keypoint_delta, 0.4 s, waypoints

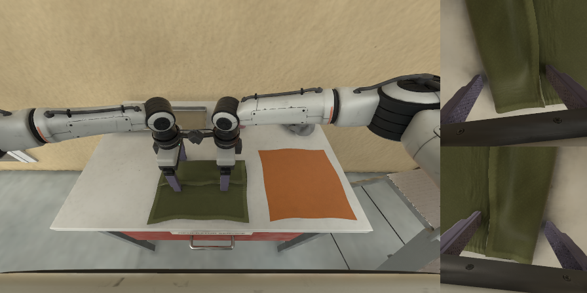R 14 515 294, -1 100 0, 0 0 100, 114. L -137 515 292, 0 100 0, 0 0 -100, 113. Base. Head 0 52. Camera 1332, 0 79 62, 100 0 0

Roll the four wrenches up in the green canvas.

R500501508500500508500499492 L500500509500500508500500492 B500500500 E500501
